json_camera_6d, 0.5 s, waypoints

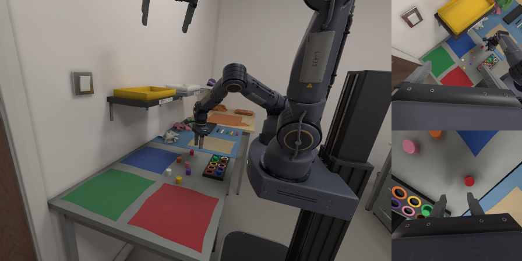R 16 86 1062, -8 95 30, -45 -30 84, 46. L -86 -309 525, -33 60 73, 89 -7 46, 110. Base. Camera 480, 8 -95 -31
{"right": {"position": [0.016, 0.086, 1.062], "rotation": [-0.891, 0.066, -0.450, -0.448, -0.303, 0.841], "gripper": 0.046}, "left": {"position": [-0.086, -0.309, 0.525], "rotation": [-0.328, -0.796, 0.509, 0.887, -0.073, 0.456], "gripper": 0.110}, "base": [0.000, 0.000, 0.000]}

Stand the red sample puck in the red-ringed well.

{"right": {"position": [-0.023, 0.115, 1.094], "rotation": [-0.890, 0.063, -0.451, -0.448, -0.305, 0.840], "gripper": 0.046}, "left": {"position": [-0.086, -0.309, 0.525], "rotation": [-0.328, -0.796, 0.509, 0.887, -0.073, 0.456], "gripper": 0.110}, "base": [0.000, 0.000, 0.000]}
